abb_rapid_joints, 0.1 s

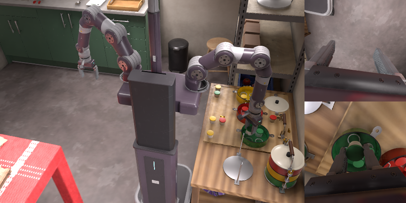R joints 87 51 27 101 -18 0 -24, 75 -515 108, 0 -1 -100, 71 70 -1, 41. L joints 72 26 25 105 0 24 -72, 172 527 267, 0 0 -100, 0 100 0, 94. Torso joints 884. Base. Camera -1183 -336 1396, 71 23 -67, 27 -96 -5
T_ROB_R: MoveAbsJ [87.2,51.4,27.5,100.6,-17.8,-0.2,-23.8], vmax, fine, tool0;
T_ROB_R: g_MoveTo 40.8;
T_ROB_L: MoveAbsJ [71.6,26.1,24.8,104.8,0.0,24.4,-71.6], vmax, fine, tool0;
T_ROB_L: g_MoveTo 94.0;
Set_torso [883.7];
Set_base [0.0,0.0,0.0];

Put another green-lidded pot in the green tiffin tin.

T_ROB_R: MoveAbsJ [87.7,51.6,27.3,100.0,-18.0,0.5,-24.0], vmax, fine, tool0;
T_ROB_R: g_MoveTo 35.9;
T_ROB_L: MoveAbsJ [71.6,26.1,24.8,104.8,-0.1,24.3,-71.6], vmax, fine, tool0;
